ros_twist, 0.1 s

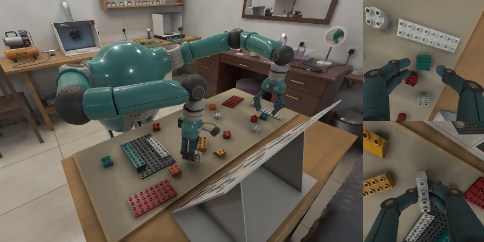R 547 -37 897, 2 -4 -100, 48 -88 5, 0, tips 0 -8 145, 12 5 147, -12 7 146. L 550 400 908, -3 -1 -100, 98 21 -3, 47, tips 0 32 145, 12 -32 146, -12 -32 146. Base. Camera 886 -332 1334, -66 50 -56, 62 79 -2

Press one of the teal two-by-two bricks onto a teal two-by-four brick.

right_twist: {linear: {x: -0.092, y: -0.095, z: 0.120}, angular: {x: 0.01, y: 0.00, z: -0.37}}
right_gripper: {position: 0.000}
right_thumb: {thumb_x: 0.000, thumb_y: 0.000, thumb_z: 0.000}
right_index: {index_x: 0.000, index_y: 0.000, index_z: 0.000}
right_middle: {middle_x: 0.000, middle_y: 0.000, middle_z: 0.000}
left_twist: {linear: {x: 0.000, y: 0.000, z: 0.000}, angular: {x: 0.00, y: 0.00, z: 0.00}}
left_gripper: {position: 0.047}
left_thumb: {thumb_x: 0.000, thumb_y: 0.000, thumb_z: 0.000}
left_index: {index_x: 0.000, index_y: 0.000, index_z: 0.000}
left_middle: {middle_x: 0.000, middle_y: 0.000, middle_z: 0.000}
cmd_vel: {linear: {x: 0.000, y: 0.000}, angular: {z: 0.00}}
